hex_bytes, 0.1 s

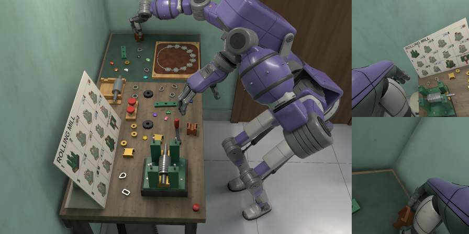R -219 1050 1573, 0 100 0, -49 0 87, 44, tips 15 18 124, 21 76 125, 4 77 125, -12 77 122. L 65 695 690, 0 100 0, 94 0 34, 96, tips 15 12 123, 21 -106 124, 4 -106 125, -13 -107 122. Base. Camera 1095, 0 74 67, 100 1 0

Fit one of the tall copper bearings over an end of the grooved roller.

8038018208008008008AE800800800800800800800800800800800800800800800800800800000800800800800800800800800800800800800800800800
